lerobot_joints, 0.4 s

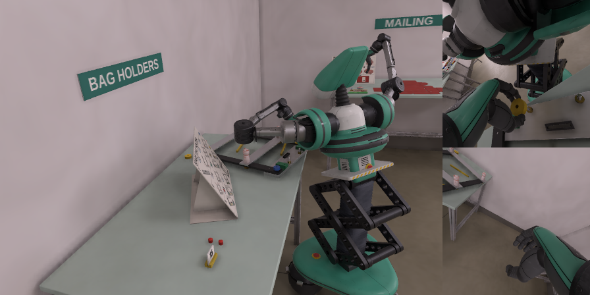R joints 128 66 -51 55 90 -116 -36, 476 -522 355, 0 1 -100, 83 56 1, 45, tips 15 17 124, 21 76 125, 4 76 125, -13 77 122, -28 79 109. L joints 107 67 -79 137 132 -81 -64, 285 117 95, 0 0 -100, 70 72 0, 31, tips 15 -24 124, 24 -70 125, 6 -71 125, -10 -43 56, -22 -42 50. Torso joints 131. Base. Camera -993 1125 753, 85 -36 -39, -42 -90 -8
{"right_j1.pos": 128.5, "right_j2.pos": 66.3, "right_j3.pos": -51.2, "right_j4.pos": 55.1, "right_j5.pos": 90.1, "right_j6.pos": -115.8, "right_j7.pos": -36.4, "right_grip.pos": 46, "right_thumb_x.pos": 15.1, "right_thumb_y.pos": 16.8, "right_thumb_z.pos": 124.3, "right_index_x.pos": 21.0, "right_index_y.pos": 76.4, "right_index_z.pos": 125.0, "right_middle_x.pos": 3.6, "right_middle_y.pos": 76.4, "right_middle_z.pos": 125.1, "right_ring_x.pos": -13.0, "right_ring_y.pos": 76.8, "right_ring_z.pos": 122.0, "right_little_x.pos": -27.7, "right_little_y.pos": 78.8, "right_little_z.pos": 108.9, "left_j1.pos": 106.8, "left_j2.pos": 66.6, "left_j3.pos": -78.7, "left_j4.pos": 136.6, "left_j5.pos": 131.5, "left_j6.pos": -81.1, "left_j7.pos": -63.7, "left_grip.pos": 33, "left_thumb_x.pos": 15.0, "left_thumb_y.pos": -24.3, "left_thumb_z.pos": 124.0, "left_index_x.pos": 23.8, "left_index_y.pos": -70.2, "left_index_z.pos": 124.9, "left_middle_x.pos": 6.2, "left_middle_y.pos": -71.0, "left_middle_z.pos": 124.7, "left_ring_x.pos": -10.4, "left_ring_y.pos": -43.2, "left_ring_z.pos": 55.7, "left_little_x.pos": -22.1, "left_little_y.pos": -42.3, "left_little_z.pos": 50.5, "t1.pos": 131.3, "forward.pos": 0.0, "left.pos": 0.0, "turn_left.pos": 0.0}

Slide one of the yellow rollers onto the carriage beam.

{"right_j1.pos": 128.4, "right_j2.pos": 66.3, "right_j3.pos": -51.2, "right_j4.pos": 55.0, "right_j5.pos": 90.1, "right_j6.pos": -115.8, "right_j7.pos": -36.4, "right_grip.pos": 46, "right_thumb_x.pos": 15.1, "right_thumb_y.pos": 16.8, "right_thumb_z.pos": 124.3, "right_index_x.pos": 21.0, "right_index_y.pos": 76.4, "right_index_z.pos": 125.0, "right_middle_x.pos": 3.6, "right_middle_y.pos": 76.4, "right_middle_z.pos": 125.1, "right_ring_x.pos": -13.0, "right_ring_y.pos": 76.8, "right_ring_z.pos": 122.0, "right_little_x.pos": -27.7, "right_little_y.pos": 78.8, "right_little_z.pos": 108.9, "left_j1.pos": 103.9, "left_j2.pos": 66.5, "left_j3.pos": -80.3, "left_j4.pos": 137.3, "left_j5.pos": 128.4, "left_j6.pos": -79.4, "left_j7.pos": -65.6, "left_grip.pos": 17, "left_thumb_x.pos": 16.0, "left_thumb_y.pos": -37.2, "left_thumb_z.pos": 121.0, "left_index_x.pos": 22.6, "left_index_y.pos": -63.3, "left_index_z.pos": 122.9, "left_middle_x.pos": 6.2, "left_middle_y.pos": -65.0, "left_middle_z.pos": 122.7, "left_ring_x.pos": -10.4, "left_ring_y.pos": -43.2, "left_ring_z.pos": 55.7, "left_little_x.pos": -22.1, "left_little_y.pos": -42.3, "left_little_z.pos": 50.5, "t1.pos": 131.4, "forward.pos": 0.0, "left.pos": 0.0, "turn_left.pos": 0.0}
